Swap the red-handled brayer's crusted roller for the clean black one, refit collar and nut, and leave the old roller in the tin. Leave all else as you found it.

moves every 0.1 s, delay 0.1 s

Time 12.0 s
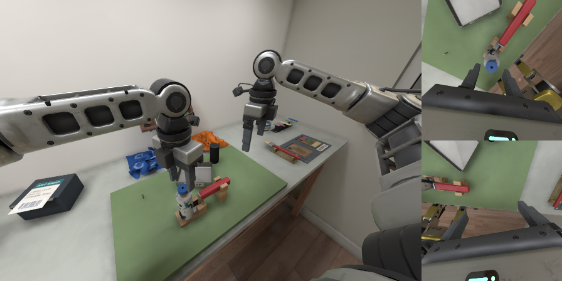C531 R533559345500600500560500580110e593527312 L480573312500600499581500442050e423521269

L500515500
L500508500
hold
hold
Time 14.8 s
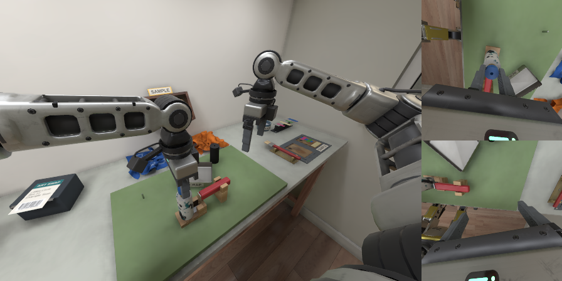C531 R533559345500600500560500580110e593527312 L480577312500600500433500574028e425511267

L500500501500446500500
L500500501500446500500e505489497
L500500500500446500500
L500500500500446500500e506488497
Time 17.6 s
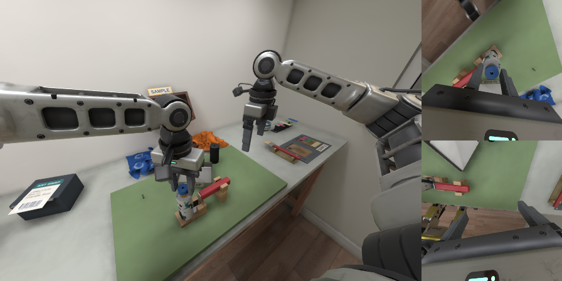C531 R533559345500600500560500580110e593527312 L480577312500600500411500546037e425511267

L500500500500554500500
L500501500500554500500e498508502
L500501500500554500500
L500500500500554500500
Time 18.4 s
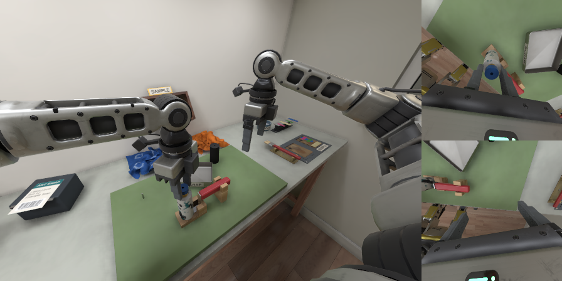C531 R533559345500600500560500580110e593526312 L480577312500600500553500584037e423518269

L500500500500554500500
L500500500500554500500e499506501
L500500500500554500500
L500500500500554500500
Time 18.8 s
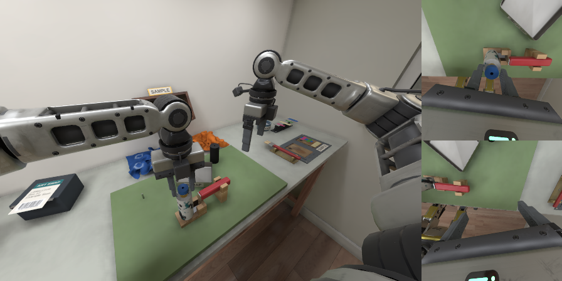C531 R533559345500600500560500580110e593527312 L480577312500600500598500518037e423521269

L500500500500554499500e498505500
L500500500500551499500
L500500500501532500500
hold
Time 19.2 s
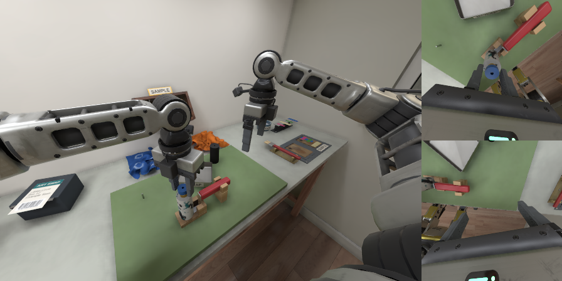C531 R533559345500600500560500580110e593527312 L480577312500600500584500445037e422523269

L500500500500501500500
L500500500499500500486
hold
L501500500500500500500
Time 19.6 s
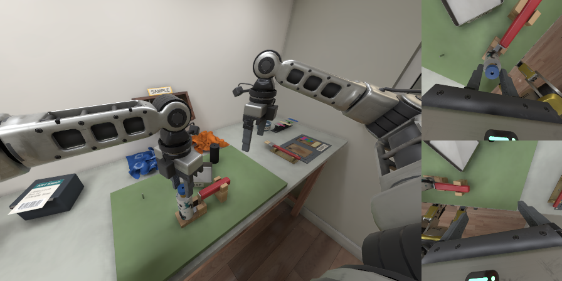C531 R533559345500600500560500580110e593527312 L480577312500600500581500442028e422523269

hold
L500500500500500500493
L500500500500500500504
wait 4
L500500500500477500500e500495499
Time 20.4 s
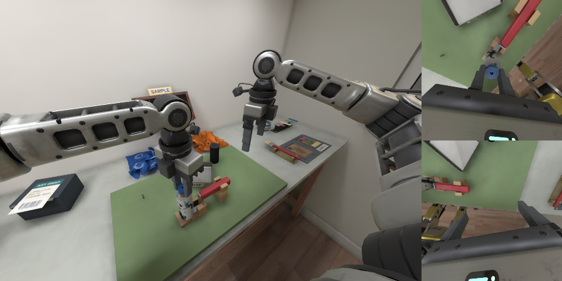C531 R533559345500600500560500580110e593527312 L480577312500600500581500442028e422523270

L500500500500454500500
L500500500500446500500
L500500500500446500500e501494499
L500500500500446500500
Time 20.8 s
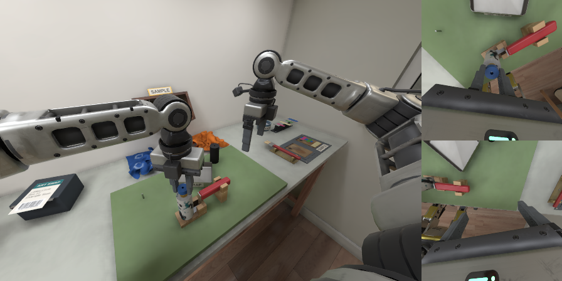C531 R533559345500600500560500580110e593527312 L480577312500600500600500503028e423521269

L500500500500446500500
L500500500500445500500e501493499
L500500500500445500500
L500500500500446500500e501491498
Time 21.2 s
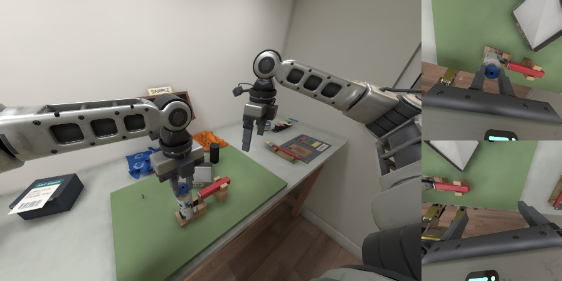C531 R533559345500600500560500580110e593527312 L480577312500600500565500576028e423518269

L500500501500446500500
L500500501500445500500
L500500500501445500500e502491498
L500500500501446500500
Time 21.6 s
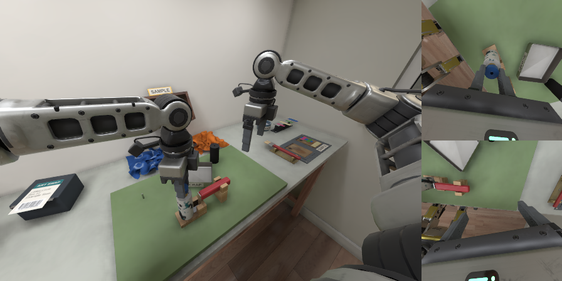C531 R533559345500600500560500580110e593527312 L480577312500600500488500599028e424515268

L500500500500446500500e503490498
L500500500500446500500
L500500500500446500500
L500500500500446500500e504490498
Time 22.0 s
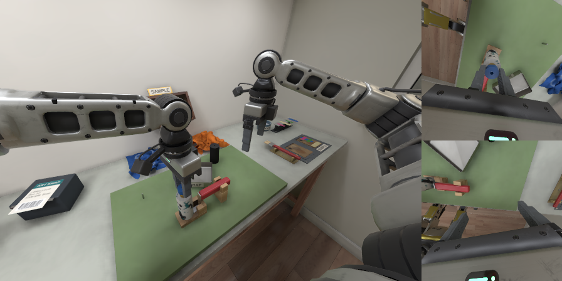C531 R533559345500600500560500580110e593527312 L480577312500600500419500559028e425511267

L500500500500445500500
L500500500500445500500e506488497
L500500500500446500500
L500500500500446500500e507488497
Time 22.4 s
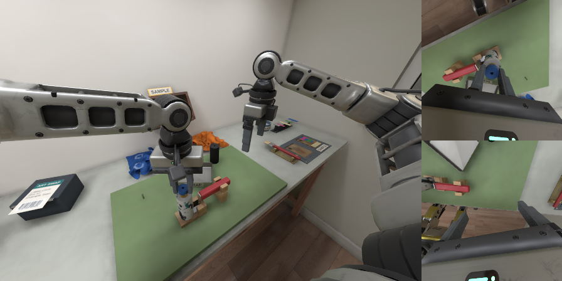C531 R533559345500600500560500580110e593527312 L480577312500600500402500480028e427506266

L500500500500446500500
L500500500499446500500e509488497
L500500500499445500500
L500500500500445500500
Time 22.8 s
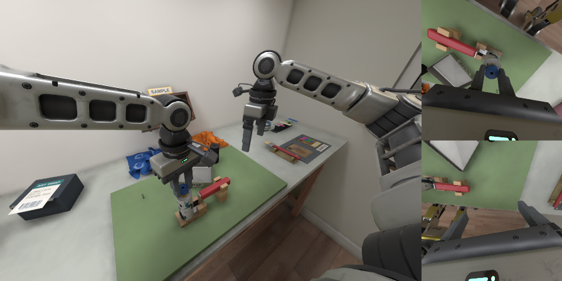C531 R533559345500600500560500580110e593527312 L480577312500600500448500414028e431501264

L500500500500446500500e511487495
L500500500499446500500
L500500500500450500510
L500500500500469500509
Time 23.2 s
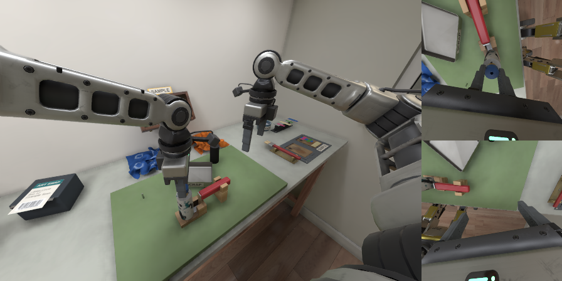C531 R533559345500600500560500580110e593527312 L480577312500600500527500404028e435495262

L500500500500489500500
hold
L500500500500504500500
L500500500500523500500e498503502
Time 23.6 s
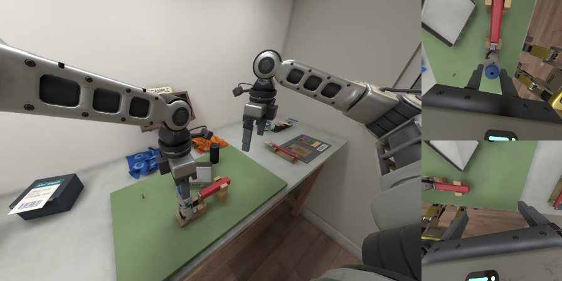C531 R533559345500600500560500580110e593527312 L480577312500600500544500410037e435495262

L500500500500544500500
L500500500500553500500
L500500500500554500500e490513505
L500500500500554500500
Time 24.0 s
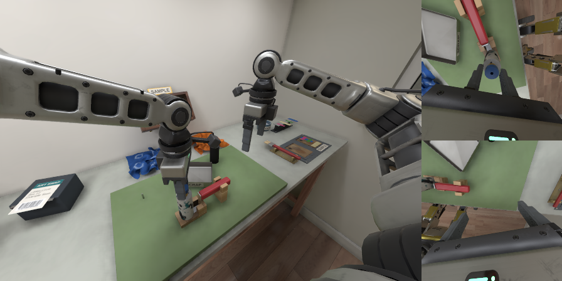C531 R533559345500600500560500580110e593527312 L480577312500600500481500402037e431500264

L500500500500554500500
L500500500500554500500e493511504
L500500500500554500500
L500500500500554500500
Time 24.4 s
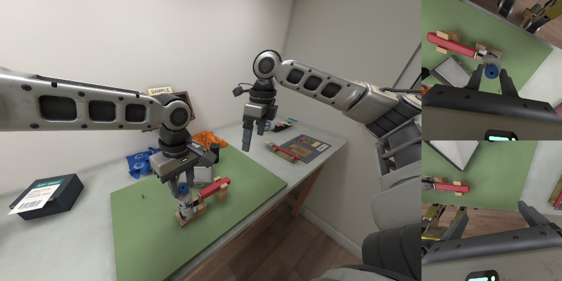C531 R533559345500600500560500580110e593527312 L480577312500600500415500447037e428506266

L500501500500554500500e495510502
L500500500500554500500
L500500500500555500500
L500500500500555500500e496509502
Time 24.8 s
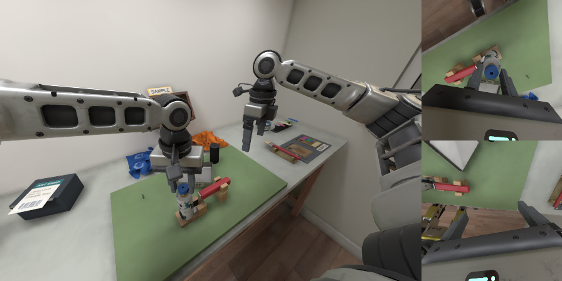C531 R533559345500600500560500580110e593527312 L480577312500600500404500527037e425511267

L500500500500554500500
L500500500500554500500
L500501500501554500500e497507501
L500500500501554500500
